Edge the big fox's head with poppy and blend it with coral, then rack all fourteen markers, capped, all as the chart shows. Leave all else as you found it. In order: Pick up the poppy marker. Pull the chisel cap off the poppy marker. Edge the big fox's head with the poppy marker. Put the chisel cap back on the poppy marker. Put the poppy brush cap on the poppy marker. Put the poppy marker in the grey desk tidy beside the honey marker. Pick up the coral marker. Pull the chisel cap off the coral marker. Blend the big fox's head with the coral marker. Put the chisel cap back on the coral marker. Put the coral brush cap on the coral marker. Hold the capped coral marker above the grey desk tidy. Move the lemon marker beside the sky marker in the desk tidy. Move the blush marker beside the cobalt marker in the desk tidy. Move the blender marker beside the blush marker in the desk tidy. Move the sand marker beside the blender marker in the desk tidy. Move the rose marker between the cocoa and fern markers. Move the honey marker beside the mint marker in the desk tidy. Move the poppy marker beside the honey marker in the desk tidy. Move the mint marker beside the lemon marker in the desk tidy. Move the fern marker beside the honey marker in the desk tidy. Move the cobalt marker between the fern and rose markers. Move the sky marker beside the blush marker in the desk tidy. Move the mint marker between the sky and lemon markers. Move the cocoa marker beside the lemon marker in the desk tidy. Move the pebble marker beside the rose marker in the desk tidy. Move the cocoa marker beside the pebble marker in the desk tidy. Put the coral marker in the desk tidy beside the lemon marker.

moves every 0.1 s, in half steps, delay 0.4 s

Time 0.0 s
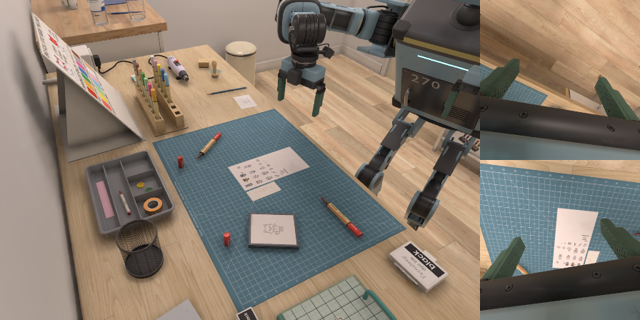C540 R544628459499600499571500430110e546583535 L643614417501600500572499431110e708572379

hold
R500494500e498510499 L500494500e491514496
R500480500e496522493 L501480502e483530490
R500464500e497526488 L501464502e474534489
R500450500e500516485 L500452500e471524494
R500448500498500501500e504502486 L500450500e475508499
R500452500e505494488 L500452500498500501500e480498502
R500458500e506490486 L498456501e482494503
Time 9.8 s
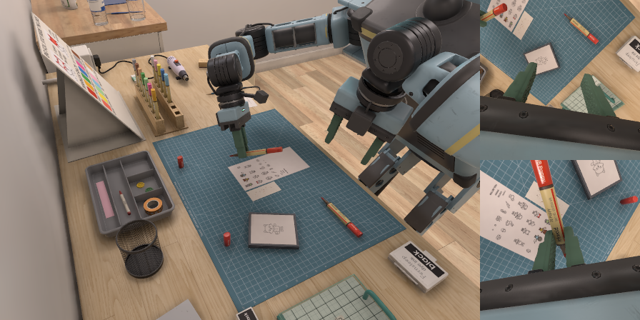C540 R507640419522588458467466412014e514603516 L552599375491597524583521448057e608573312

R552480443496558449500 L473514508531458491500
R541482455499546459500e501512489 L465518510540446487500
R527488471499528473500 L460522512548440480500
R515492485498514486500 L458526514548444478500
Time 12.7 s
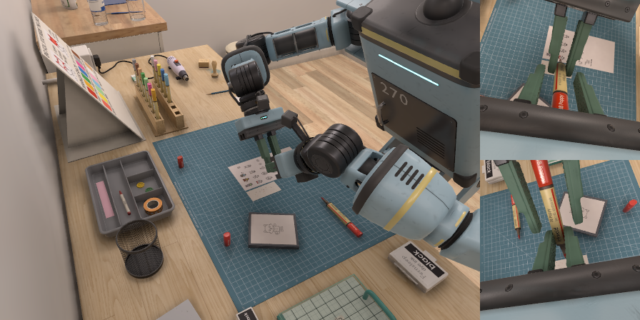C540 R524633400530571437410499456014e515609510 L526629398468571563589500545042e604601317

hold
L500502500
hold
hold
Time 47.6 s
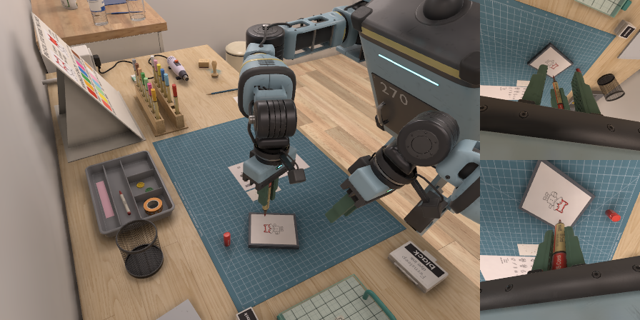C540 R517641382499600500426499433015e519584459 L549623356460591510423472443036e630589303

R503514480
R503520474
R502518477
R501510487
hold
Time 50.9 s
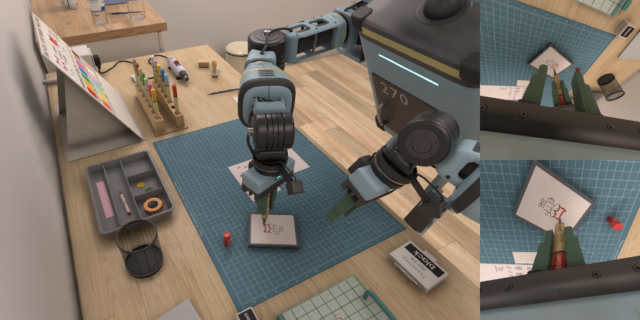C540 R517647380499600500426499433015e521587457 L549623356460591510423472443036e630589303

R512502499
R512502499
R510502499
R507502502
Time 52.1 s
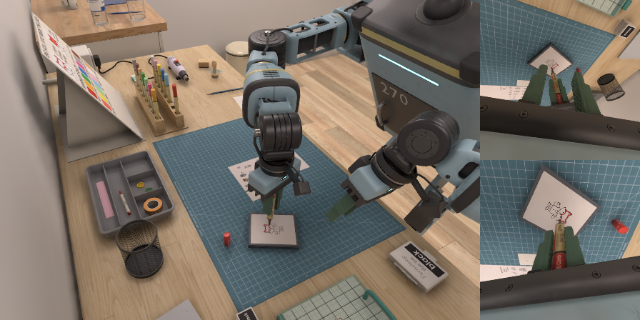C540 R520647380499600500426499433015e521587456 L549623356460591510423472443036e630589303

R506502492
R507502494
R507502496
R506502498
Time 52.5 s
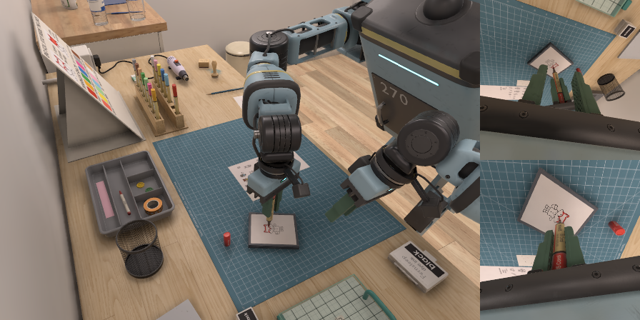C540 R520647378499600500426499433015e522587455 L549623356460591510423472443036e630589303

R502502499
R496502499
R493502498
R493502496
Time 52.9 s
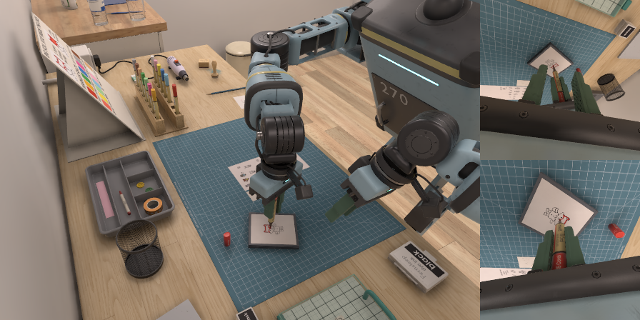C540 R521647377498600500426499433015e522587454 L549623356460591510423472443036e630589303

R494502493
R496502493
R498502492
R500502492
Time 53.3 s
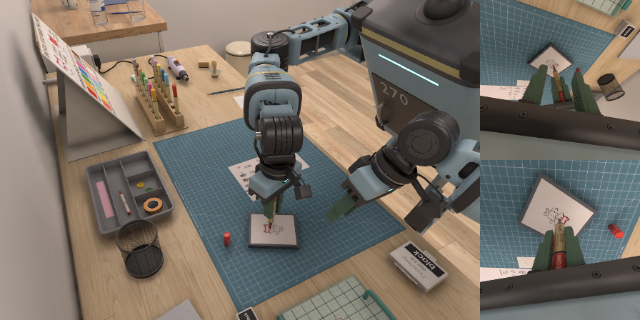C540 R520647377499600500426499433015e522587454 L549623356460591510423472443036e630589303

R502502491
R504502491
R504502491
R505502495
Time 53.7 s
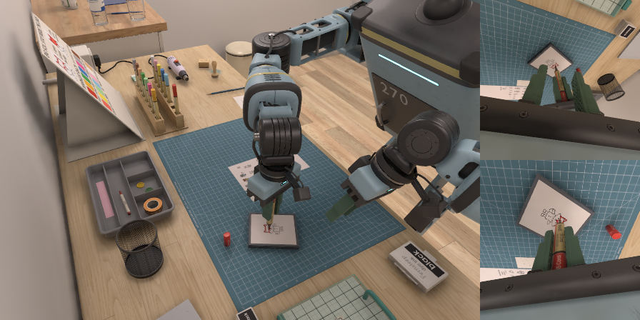C540 R520647376499600500426499433015e523587453 L549623356460591510423472443036e630589303

R501502498
R498502501
R494502502
R490502503
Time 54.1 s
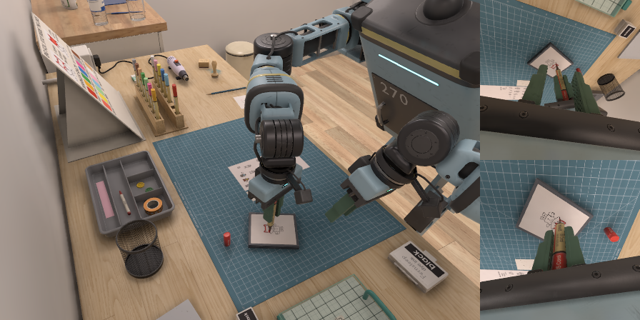C540 R520647375498600500426499433015e524587451 L549623356460591510423472443036e630589303

R490502501
R491502498
R492502500
R490502501
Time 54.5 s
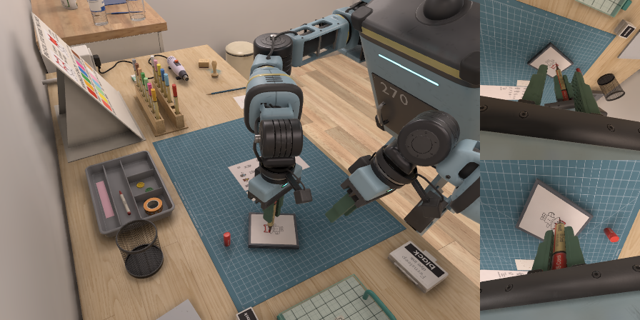C540 R520647375499600500426499433015e524587451 L549623356460591510423472443036e630589303

R490502501
R491502498
R494502502
R495502504
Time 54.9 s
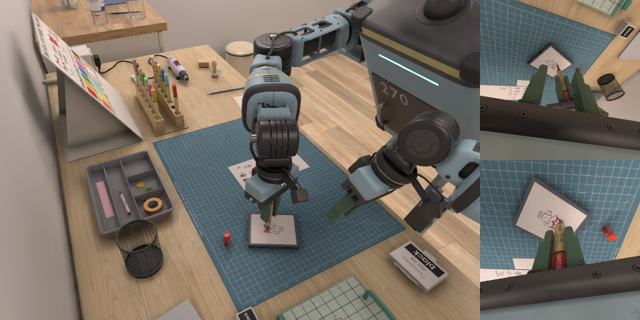C540 R518647375499600500426499433015e524588451 L549623356460591510423472443036e630589303

R499502504
R504502505
R505502505
R505502505e497494505
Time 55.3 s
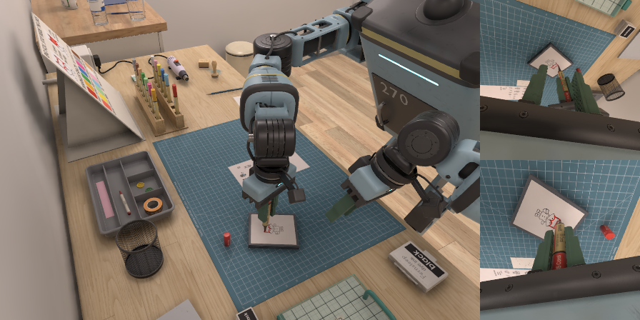C540 R517647375499600500426499433015e524588452 L549623356460591510423472443036e630589303

R504502507
R503502512
R502502516
R501502516
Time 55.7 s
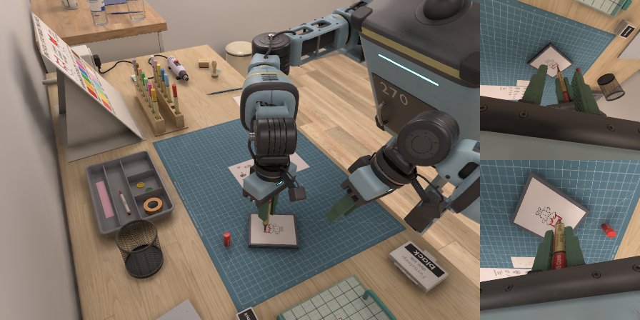C540 R517647376498600500426498433015e523588453 L549623356460591510423472443036e630589303

R501502510
hold
hold
R493502504
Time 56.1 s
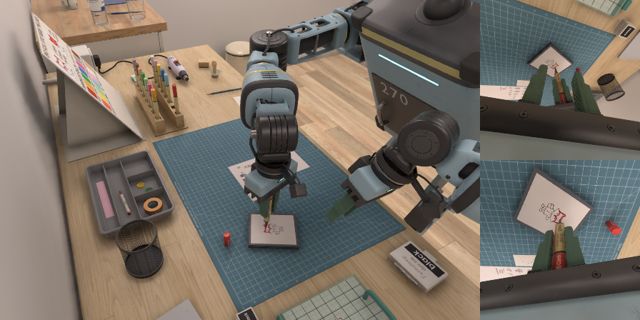C540 R518647379499600499426499433015e522587455 L549623356460591510423472443036e630589303

R490502507
hold
R502502499
R510502497
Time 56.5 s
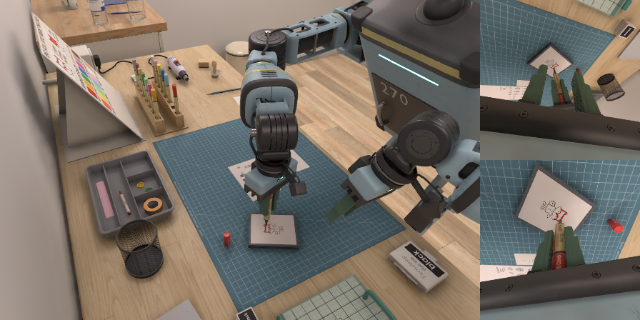C540 R518647379499600500426499433015e521587456 L549623356460591510423472443036e630589303

R516502498
R516502498
R512502499
R504502499
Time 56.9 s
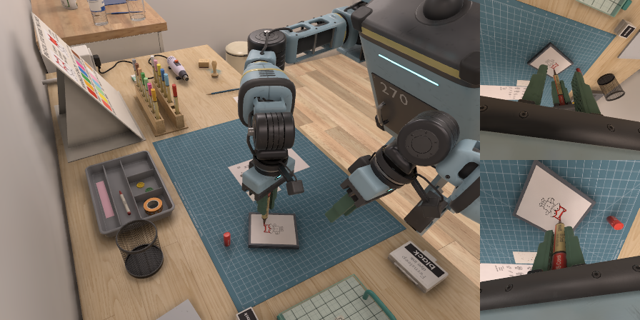C540 R517647380499600500426499433015e521587457 L549623356460591510423472443036e630589303

R498502499
R494502493
R495502489
R501502487
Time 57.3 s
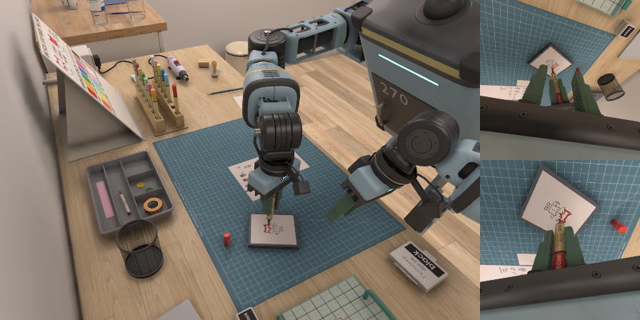C540 R520647380498600500426499433015e521587457 L549623356460591510423472443036e630589303

R505502488
R508502491
R507502494
R499502496
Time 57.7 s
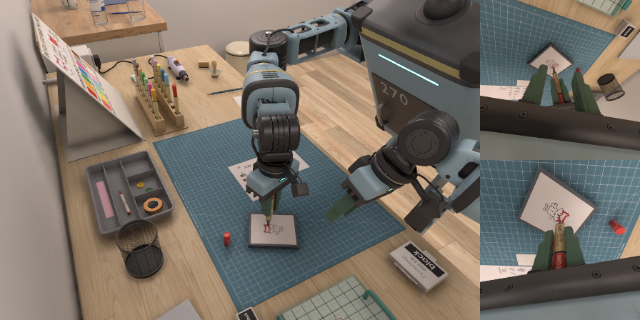C540 R519647379499600500426499433015e521587455 L549623356460591510423472443036e630589303

R493502498
R491502492
R494502487
R501502487
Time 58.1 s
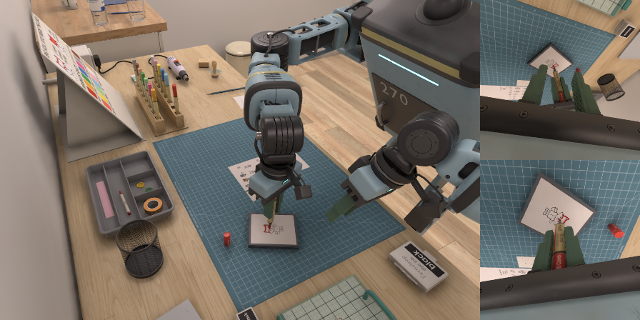C540 R520647377498600500426499433015e522587454 L549623356460591510423472443036e630589303

R503502489
hold
R498502501
R492502502
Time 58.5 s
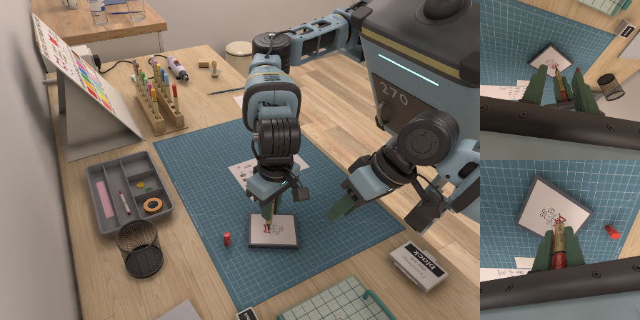C540 R519647376499600500426499433015e523587452 L549623356460591510423472443036e630589303

R486502502
R484502501
R485502500
hold
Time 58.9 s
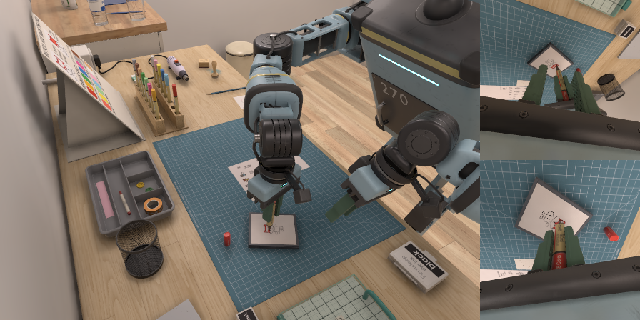C540 R519647375499600500426499433015e524587452 L549623356460591510423472443036e630589303

R500502500
R505502503
R508502506
R507502510e493494512
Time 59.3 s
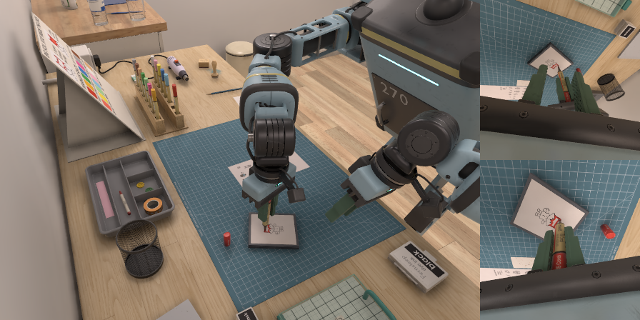C540 R517647375499600500426499433015e524588452 L549623356460591510423472443036e630589303

R504502515
R501502518
R499502517
R495502512
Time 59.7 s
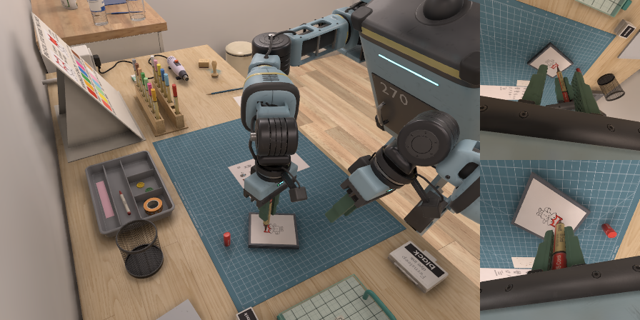C540 R518647376498600500426498433015e523588453 L549623356460591510423472443036e630589303

R494502508
R499502502
R505502496
R512502497
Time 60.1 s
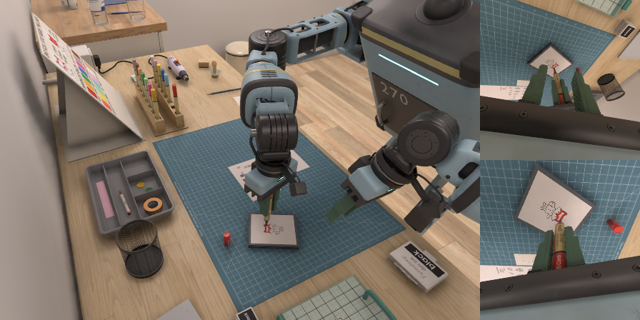C540 R518647379499600499426499433015e521587456 L549623356460591510423472443036e630589303

R512502499
R508502500
R502502499
R497502497
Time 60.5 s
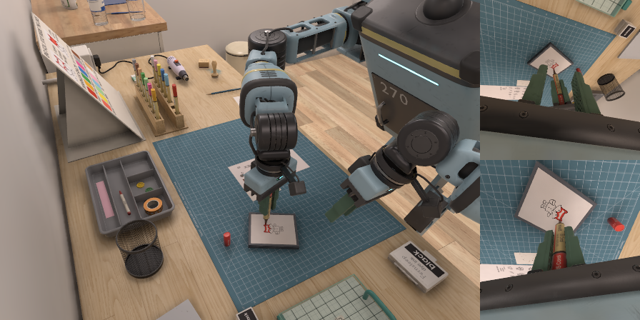C540 R518647380498600500426499433015e521587456 L549623356460591510423472443036e630589303

R496502493
R499502488
R502502487
R505502488
